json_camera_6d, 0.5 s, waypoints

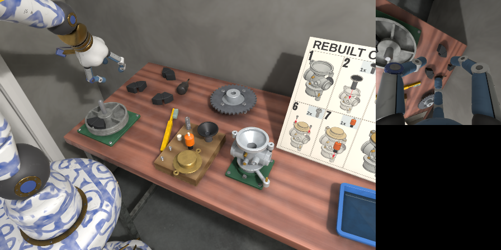R -245 -173 899, 19 29 94, 50 -85 16, 56, tips 0 -36 146, 32 18 147, -31 18 147. Base. Camera 633, -10 -71 -69
{"arm": {"position": [-0.245, -0.173, 0.899], "rotation": [-0.842, -0.443, 0.307, 0.504, -0.849, 0.157], "gripper": 0.056, "thumb": [0.000, -0.036, 0.146], "index": [0.032, 0.018, 0.147], "middle": [-0.031, 0.018, 0.147]}, "base": [0.000, 0.000, 0.000]}

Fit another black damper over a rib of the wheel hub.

{"arm": {"position": [-0.200, -0.196, 1.005], "rotation": [-0.769, -0.455, 0.449, 0.622, -0.696, 0.358], "gripper": 0.057, "thumb": [0.000, -0.036, 0.146], "index": [0.032, 0.019, 0.147], "middle": [-0.032, 0.019, 0.147]}, "base": [0.000, 0.000, 0.000]}
